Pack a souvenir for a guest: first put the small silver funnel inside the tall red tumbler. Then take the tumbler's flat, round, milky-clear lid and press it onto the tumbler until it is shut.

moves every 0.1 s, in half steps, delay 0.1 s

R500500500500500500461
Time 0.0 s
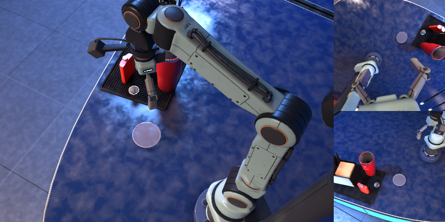C558 R498628346500600500471500596092e552596309

R496512514500502500500
R492532534500504500500
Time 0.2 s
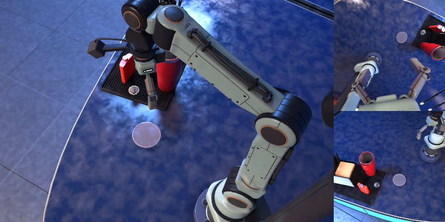C558 R498629347500600500471500596088e552596309

R485550555500506500500
R482558566500506500500
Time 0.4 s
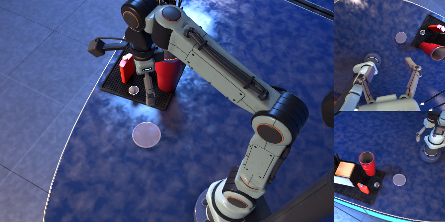C558 R497633351500600500473500596055e550597311

R482560568500506500500
R480568578500508500500
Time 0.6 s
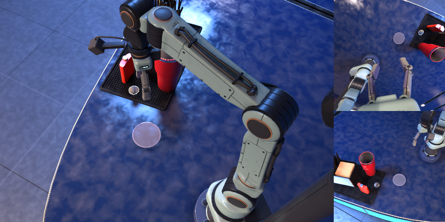C558 R495640359501600500475500597053e546597313

R478580591500510500500
R474588600501512502500e453522575
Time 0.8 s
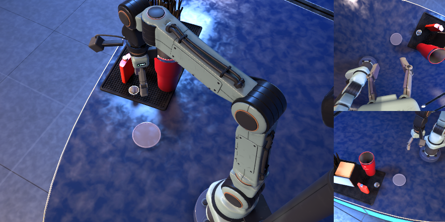C558 R493645365501600500477501597053e542598318

R474592603501512502500
R475592604501512502500
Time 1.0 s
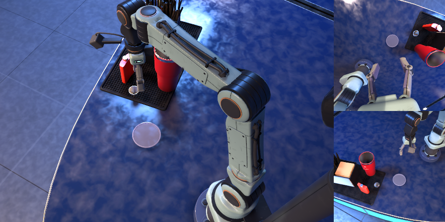C558 R491654374500600500481501598053e538601326

R473594605500510500500
R473594605502510499500
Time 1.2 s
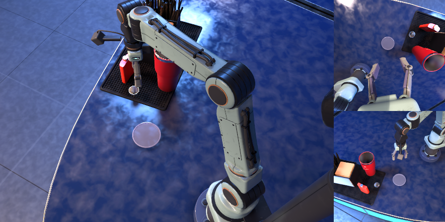C558 R489662384500600499484501599053e533605334

R473594605503510501500
R474594603503510501500
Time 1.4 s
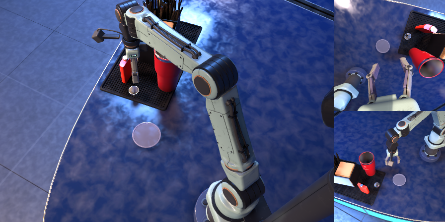C558 R486673396500600500488500599053e528610342

R473596601501510502500
R474600591500510500500
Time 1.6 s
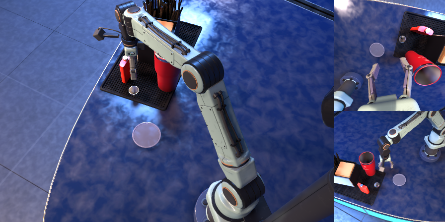C558 R484679402500600499490501600053e524618349

R478604582503510501500
R483608563503508501500
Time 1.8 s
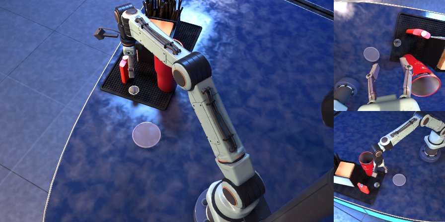C558 R482688410500600499494501600053e520627356

R486612547
R491614528500502500500
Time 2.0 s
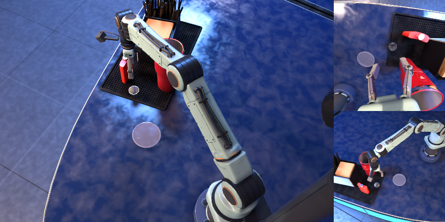C558 R481698415500600500495500600053e518634360

R495614515
R498604504
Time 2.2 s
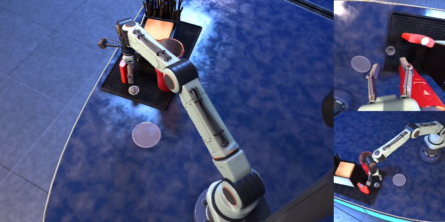C558 R480711417500600499496501600053e517641363

R497588499
R499560498
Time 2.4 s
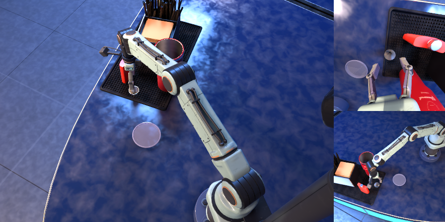C558 R480718417500600499496501600053e516645364

R500532500
R500510500
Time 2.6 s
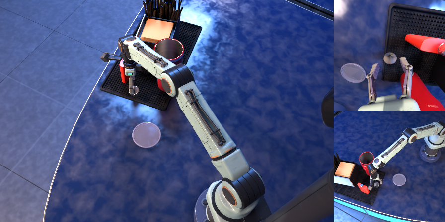C558 R480721417500600500496500600053e516646365

hold
hold
